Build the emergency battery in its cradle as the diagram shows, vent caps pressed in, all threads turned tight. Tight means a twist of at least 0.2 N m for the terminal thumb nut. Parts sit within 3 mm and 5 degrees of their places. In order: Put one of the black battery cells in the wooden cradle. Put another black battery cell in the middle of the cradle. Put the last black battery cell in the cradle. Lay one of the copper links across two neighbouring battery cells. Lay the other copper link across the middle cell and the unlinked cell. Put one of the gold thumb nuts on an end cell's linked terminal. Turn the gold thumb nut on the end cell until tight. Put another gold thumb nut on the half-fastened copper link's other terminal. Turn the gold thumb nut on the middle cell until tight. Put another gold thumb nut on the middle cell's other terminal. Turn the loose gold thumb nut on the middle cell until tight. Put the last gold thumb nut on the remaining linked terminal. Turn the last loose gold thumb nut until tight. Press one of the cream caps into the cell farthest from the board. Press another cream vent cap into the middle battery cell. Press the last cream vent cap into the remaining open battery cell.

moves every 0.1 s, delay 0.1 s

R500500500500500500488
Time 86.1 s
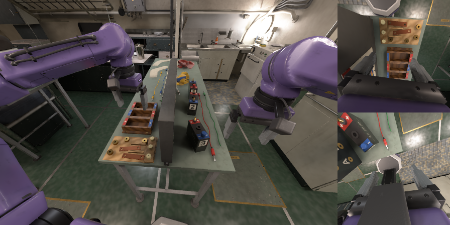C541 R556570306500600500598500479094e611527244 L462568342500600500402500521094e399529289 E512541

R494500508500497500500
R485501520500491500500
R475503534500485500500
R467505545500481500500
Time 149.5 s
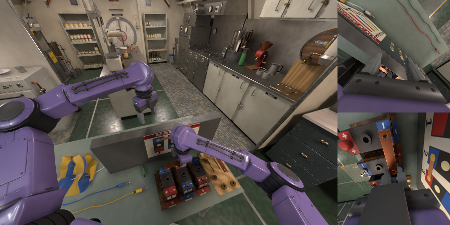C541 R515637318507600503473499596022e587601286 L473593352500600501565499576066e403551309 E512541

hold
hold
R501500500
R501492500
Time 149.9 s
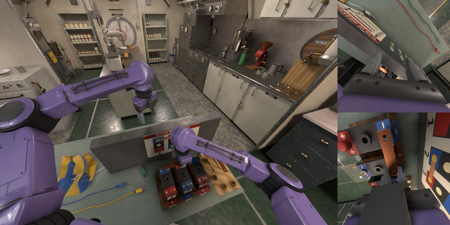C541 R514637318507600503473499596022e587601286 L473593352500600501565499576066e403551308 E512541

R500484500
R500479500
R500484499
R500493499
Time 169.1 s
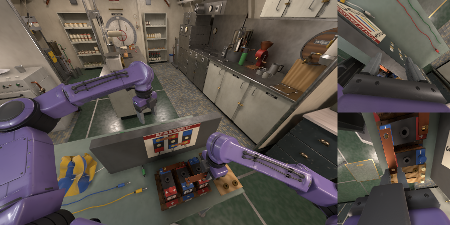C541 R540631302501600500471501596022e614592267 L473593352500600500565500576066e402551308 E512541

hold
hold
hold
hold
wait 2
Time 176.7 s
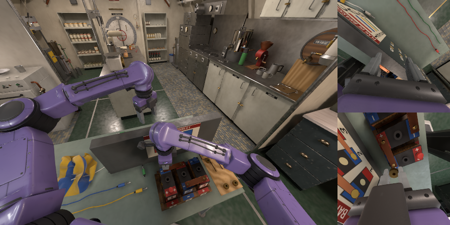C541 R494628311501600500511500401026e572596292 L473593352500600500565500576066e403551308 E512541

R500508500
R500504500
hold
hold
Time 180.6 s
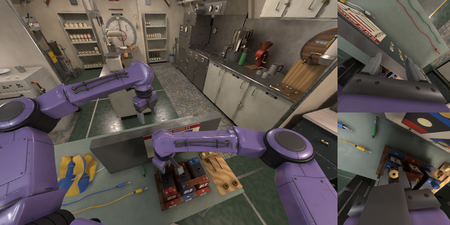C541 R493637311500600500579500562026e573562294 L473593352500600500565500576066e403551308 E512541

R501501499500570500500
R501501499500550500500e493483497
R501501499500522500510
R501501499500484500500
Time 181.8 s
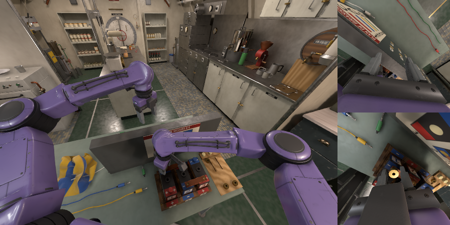C541 R493637311500600500526500596036e575572294 L473593352500600500565500576066e403550308 E512541

R500500500500429500500
R500500500500428500500e500526499
R500500500500428500500e500526498
R500500499501428500500e500529497
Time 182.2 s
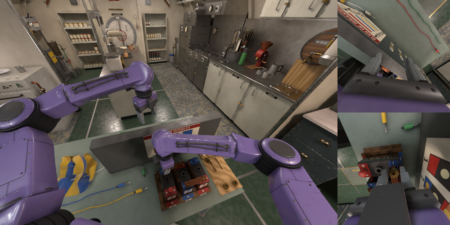C541 R493637311500600500444500583036e576581294 L473593352500600500565500576066e403551308 E512541

R500500499501428500500
R500500500501428500500e499525496
R500500500500429500500
R500500500500429500500e496526495
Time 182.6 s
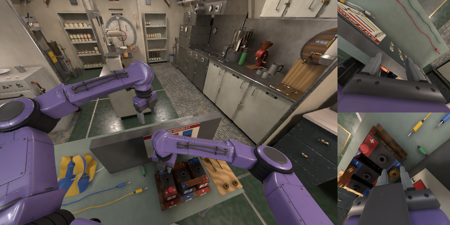C541 R493637311500600500401500511036e575590293 L473593352500600500565500576066e403551308 E512541

R500500500500429500500
R500500500500428500500e494528493
R500500500500428500500
R500500499500428500500e493526492
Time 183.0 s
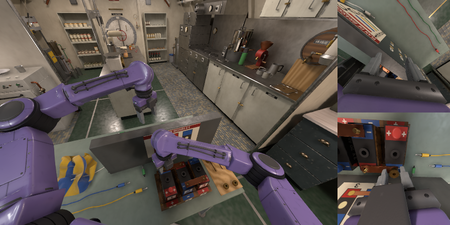C541 R493637311500600500427500432036e573598291 L473593352500600500565500576066e403550308 E512541

R500500500500428500500
R500500499500429501500e491525491
R500500500500433500500
R500500500500453500500
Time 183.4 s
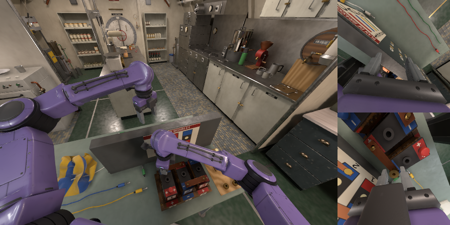C541 R493636311500600500505500400036e570606288 L473593352500600500565500576066e403551308 E512541

R500500500501479500476
R500500500500517500500e502497501
R500500500500548500500
R500500500500568500500e508479508
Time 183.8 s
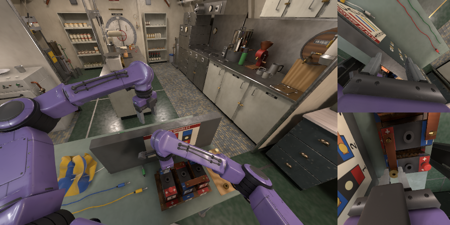C541 R493637311500600500522500402025e570606288 L473593352500600500565500576066e403551308 E512541

R500500500500574500500
R500500500500575500500e508476508
R500500500500575500500
R500500500500575500500e505475507
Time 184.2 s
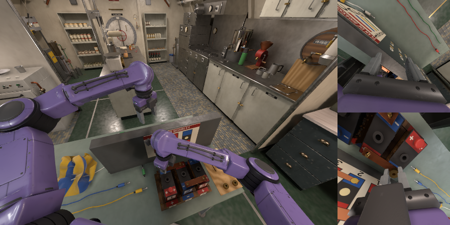C541 R493637311500600500439500421025e573597291 L473593352500600500565500576066e403551308 E512541

R500500500499575500500e505475506
R500500500499574500500e504476505
R500500500499574500500e503474505
R501500500500575500500e503474504
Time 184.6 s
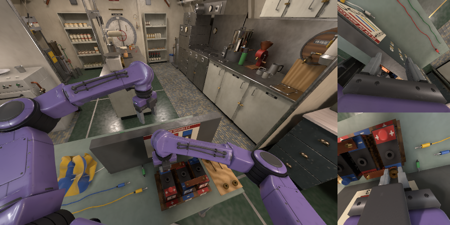C541 R493637311500600500400500499025e575589293 L473593352500600500565500576066e403551308 E512541

R501500500500575500500e501473504
R501500500500575500500e500474503
R501500500500574500500e500475502
R501500500499574500500
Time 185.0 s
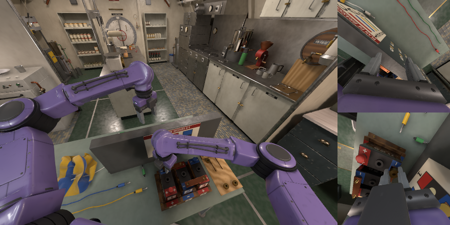C541 R493637311500600500437499578025e576579294 L473593352500600500565500576066e403550308 E512541

R501500500499575500500e497471501
R501500500499575499500e496474501
R501500500499575499500
R501500500499574499500e495474499
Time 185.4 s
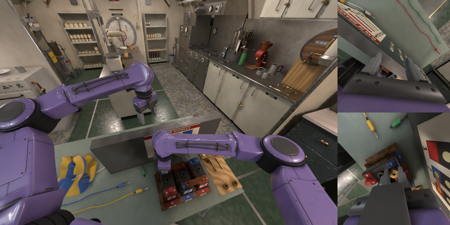C541 R493637311499600501511500599025e575573294 L473593352500600500565500576066e403551308 E512541

R501500500500574500500
R501500500500575500500e493473497
R501500499500575500500
R501500499499575500500e490474496
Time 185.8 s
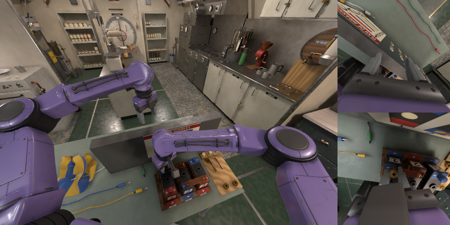C541 R493637311500600500584500554025e573562294 L473593352500600500565500576066e403551308 E512541

R501500499499570500500
R501500499499549500500
R501500499500526500500
hold
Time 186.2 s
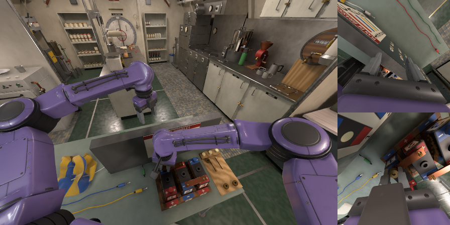C541 R493637311500600500596500471025e570552292 L473593352500600500565500576066e403551308 E512541

hold
hold
R500500499500474500512e504515504
R500500499500449500500
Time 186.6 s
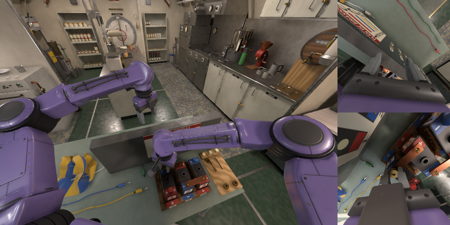C541 R493637311500600500594500467025e570552292 L473593352500600500565500576066e403551308 E512541

R500500500500430500500e511530506
R501500501500426500500e510530505
R500500500500425500500e510532504
R500500500501425500500
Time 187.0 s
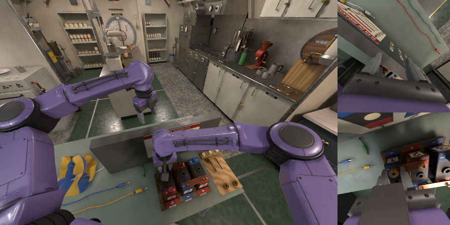C541 R493637311500600500589500545037e573563294 L473593352500600500565500576066e402551308 E512541

R500500500501425500500e505528502
R500500500501425500500e505527501
R500500500500426500500e504529501
R500500500500426500500e501529500
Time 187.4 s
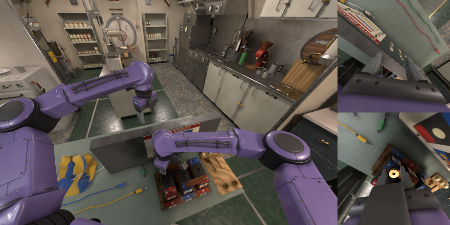C541 R493636311500600500520500598037e575572294 L473592352500600500565500576066e403550308 E512541

R500500500500426500500
R500500500501425500500e501528498
R500500499501425500500
R500500499500425500500e499528497
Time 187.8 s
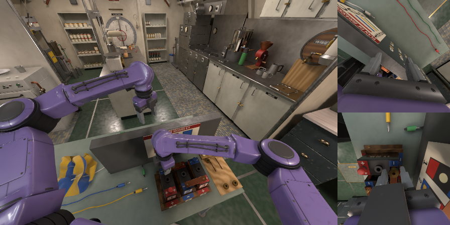C541 R493637311500600500436500576037e576582294 L473593352500600500565500576066e403551308 E512541

R500500500500426500500
R500501500500426500500e496527496
R500500500501425500500e496526495
R500500500500425500500
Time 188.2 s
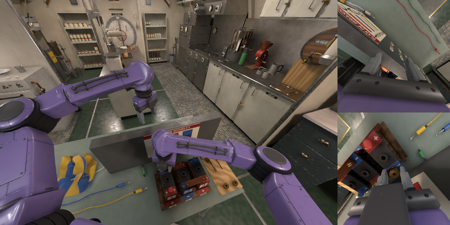C541 R493637311500600500400500497037e575591292 L473593352500600500565500576066e403551308 E512541

R500500500500425500500e495526494
R500500500500426500500
R500501499500426501500e493527492
R500500499500426501500e492527491
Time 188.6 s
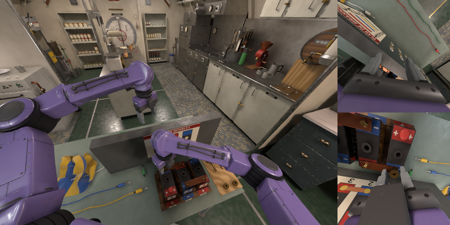C541 R493637311500600500440500420037e573599290 L473592352500600500565500576066e403550308 E512541

R500500499500425500500
R500500500501429500500e490524490
R500500500501450500500
R500500500500479500476
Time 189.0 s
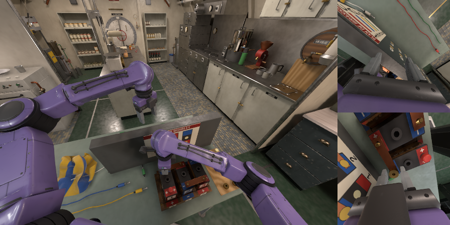C541 R493637311500600500523500403037e570608287 L473593352500600500565500576066e403550308 E512541

R500500500500518500500e502495503
R500500500500548500500
R500500500500567500500e509478509
R500500500500574500500e509475509
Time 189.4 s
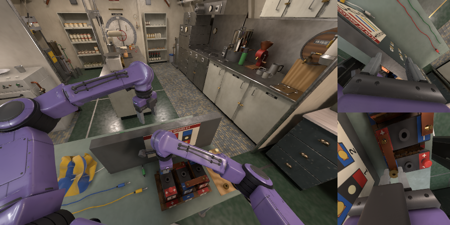C541 R493637311500600500502500400025e571604289 L473593352500600500565500576066e403550308 E512541

R500500500500575500500e508475508
R500500500500575500500e507474508
R500500500499575500500e506474507
R500500500499575500500e506475506
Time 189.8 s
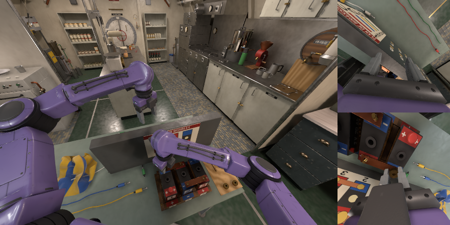C541 R493637311500600501423500436025e574595292 L473593352500600500565500576066e403551308 E512541

R500500500499575500500e503474506
R501500500499575500500e504474505
R501500500499575500500e503474504
R501500500499574500500e503474503
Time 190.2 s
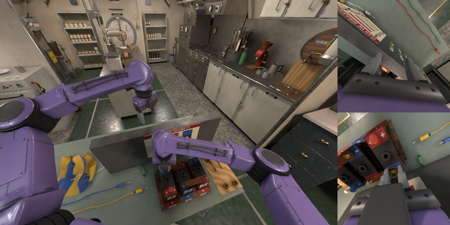C541 R493637311500600500402499521025e576586293 L473592352500600500565500576066e403550308 E512541

R501500500500574499500e500475503
R501500500499574499500
R501500500499575499500e499474502
R501500500499575499500
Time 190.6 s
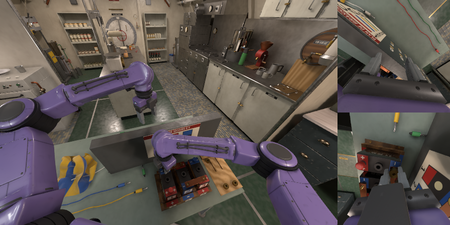C541 R493637311499600500456499590025e576577294 L473593352500600500565500576066e403551308 E512541

R501500500499575499500e498473500
R501500500499575500500e495473500
R501500500499575500500e495474499
R501500500499574500500e495471498
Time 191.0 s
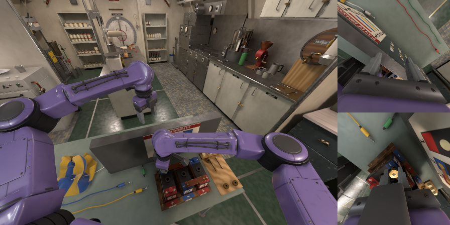C541 R493637311500600500543500590025e575567294 L473592352500600500565500576066e403550308 E512541

R501500500499574500500e494471497
R501500499499574500500e490473497
R501500499499575499500e490473496
R501500499499571500500
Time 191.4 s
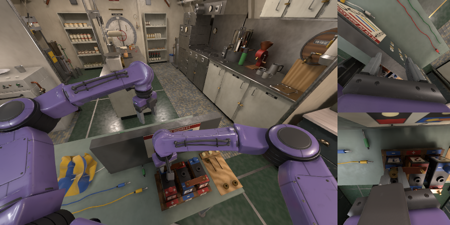C541 R493637311500600500597500523025e572558293 L473593352500600500565500576066e403551308 E512541

R501500499499550500500
R501500499500521500512
R501500499500482499500e502509502
R500500500500452500500
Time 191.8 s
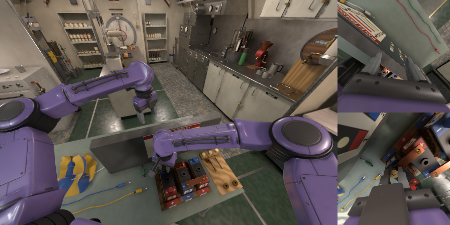C541 R494637311500600500596500471037e570553292 L473593352500600500565500576066e403551308 E512541

R500500500500433500500e510530506
R500500500500427500500
R500500500500425500500e509530504
R500500500500425500500e507531503
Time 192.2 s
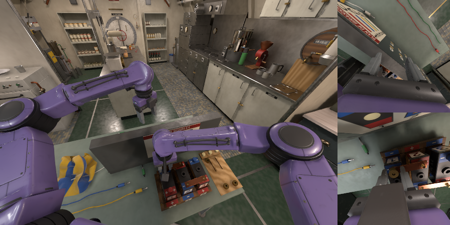C541 R493637311500600500594500535037e573561293 L473593352500600500565500576066e402551308 E512541

R500500500501425500500
R500500500501426500500e505527501
R500500500501426500500e503526501
R500500500500426500500e501528500
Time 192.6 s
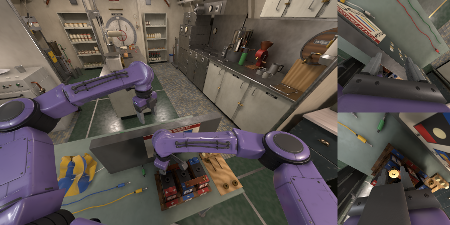C541 R493637311500600500531500595037e575570294 L473593352500600500565500576066e403551308 E512541

R500500500500425500500e501528499
R500500500500425500500e502527498
R500500499500425500500e499526498
R500500500501425500500e499526497
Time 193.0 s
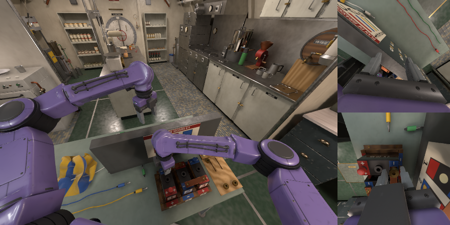C541 R493637311500600500435500576037e576582294 L473593352500600500565500576066e403551308 E512541

R500500500501426500500e499527496
R500500500500426500500
R500501499500426500500e496526495
R500500500500425500500
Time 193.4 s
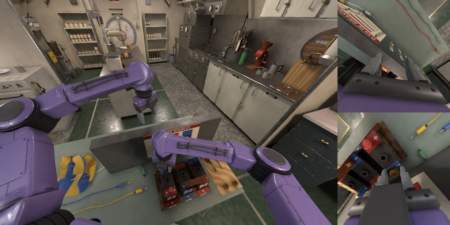C541 R493637311500600500400500497037e575591293 L473593352500600500565500576066e403551308 E512541

R500501500500425501500e495527493
R500500500500425500500e494526493
R500500499500426500500
R500500500501430500500e492524492
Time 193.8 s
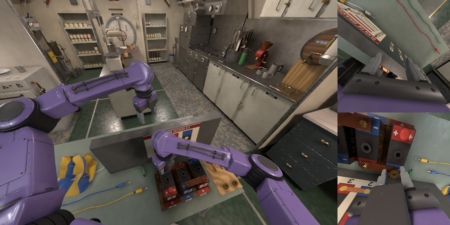C541 R493637311500600500432500427037e573598291 L473593352500600500565500576066e403551308 E512541

R500500500500450500500
R500500500500474500476
hold
hold
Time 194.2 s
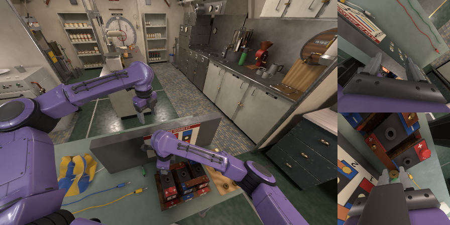C541 R493637311500600500491500400026e571604289 L473593352500600500565500576066e403551308 E512541

hold
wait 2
R500500500500525500500e503493503
R500500500500549500500
R500500500500568500500e508478507
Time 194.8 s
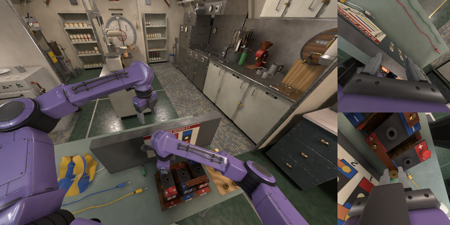C541 R493637311500600500478500403026e572602290 L473593352500600500565500576066e403551308 E512541

R500500500500572500500e507476507
R500500500500573500500e506477506
R500500500500574500500e506476506
R501500500500574500500
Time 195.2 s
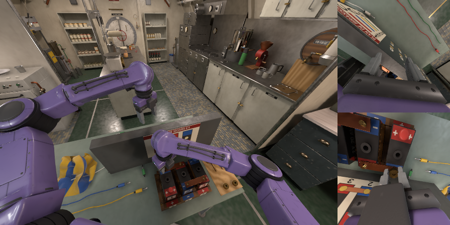C541 R493637311500600500417500444025e574596291 L473593352500600500565500576066e403551308 E512541

R501500500500573500500e504475505
R501500500500573499500e503476504
R501500500499573499500
R501500500499573500500e501475503
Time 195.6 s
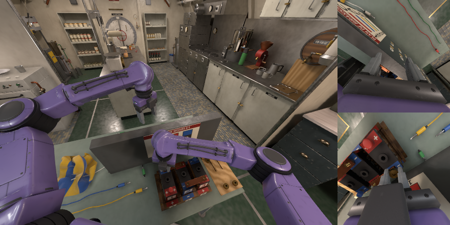C541 R493637311500600500408499539025e576585294 L473593352500600500565500576066e403551308 E512541

R501500500499573500500e499473503
R501500500499573499500e499476502
R501500500499574499500
R501500500499574499500e496473501
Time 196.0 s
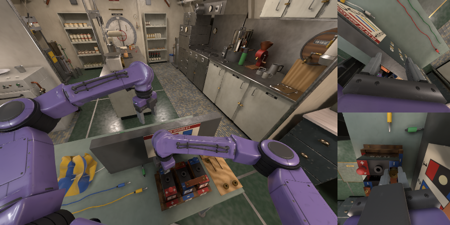C541 R493637311499600500471499596025e576576294 L473593352500600500565500576066e403551308 E512541

R501500500499574499500e497473500
R501500500499573500500
R501500500499569500500e494475499
R501500500500550500500
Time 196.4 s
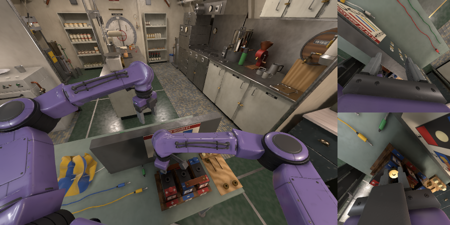C541 R493638311500600500555500583026e574566294 L473593352500600500565500576066e403551308 E512541

hold
hold
hold
hold
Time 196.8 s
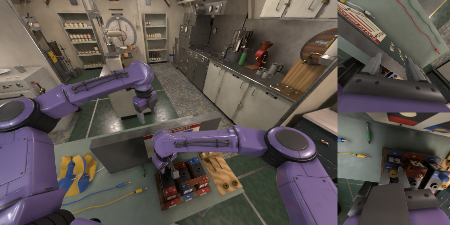C541 R493638311500600500579500561026e574564294 L473593352500600500565500576066e403551308 E512541

R500499500500525500500e497491499
R500499500500550500500
R500499500500570500500e491473496
R500499501500570500500
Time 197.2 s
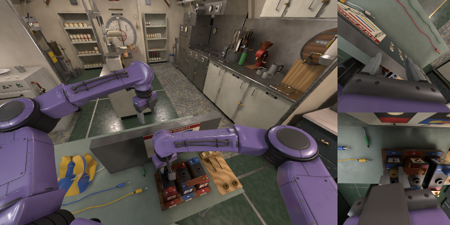C541 R493637311500600500595500530025e572558293 L473593352500600500565500576066e403551308 E512541

R501500501499550500500
R501500500500526500500
R501500500500508500500e500500500
hold
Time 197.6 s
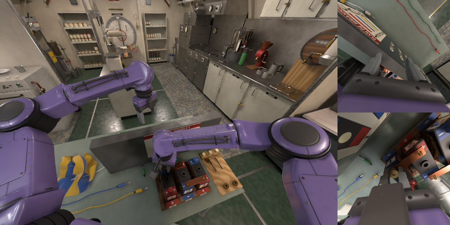C541 R493637311500600500597500476026e570553292 L473593352500600500565500576066e403551308 E512541

hold
hold
R501500500500512500500
R501500500500523500500
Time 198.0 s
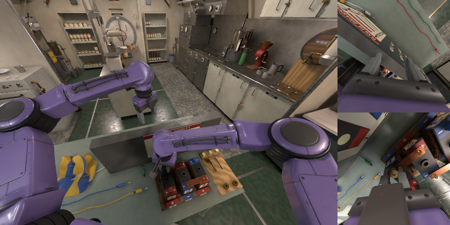C541 R493637311500600500597500475026e570554292 L473593352500600500565500576066e403551308 E512541

R501500500500522500500
hold
hold
R500499499500502500500
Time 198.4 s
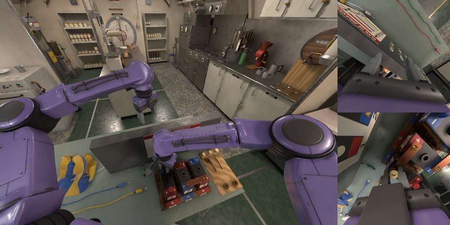C541 R493637311500600500590500456025e569551291 L473593352500600500565500576066e403551308 E512541

hold
hold
E498501
E482510
E452526
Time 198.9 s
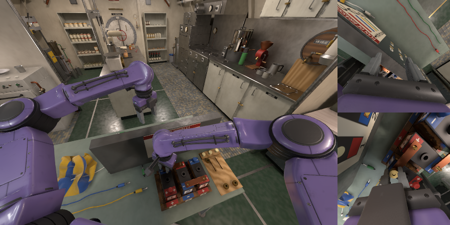C541 R493637311500600500589500455025e568551291 L473593352500600500565500576066e403551307 E512541

E417544
E389559
E378565
E387560
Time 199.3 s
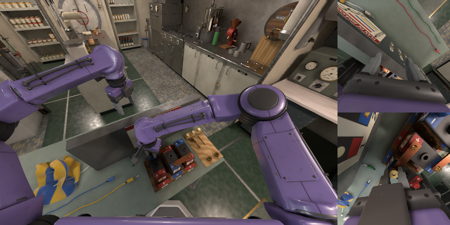C551 R468634308500600500599500486025e545547313 L435590340500600500537500593066e383547275 E493551

E415545
hold
hold
hold
